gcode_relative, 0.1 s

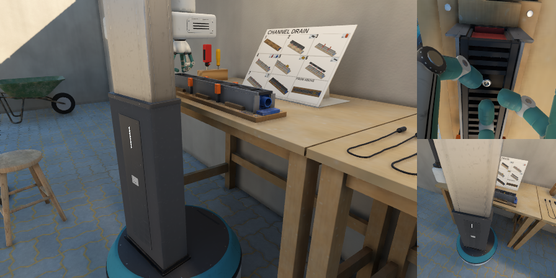R 287 271 949, 0 0 -100, 49 -87 0, 25, tips 0 -20 133, 104 -34 136, 12 16 132, -12 16 132, -102 -33 138. Base. Camera -586 -859 1100, 64 69 -34, 73 -69 -1

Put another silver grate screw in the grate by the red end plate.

G91 G1 X-0.4 Y-0.5 Z5.5 A0.0 B0.0 C0.0 S27.5
M100 (index) 2.8 -1.1 -1.6
M100 (little) 1.4 0.5 0.9
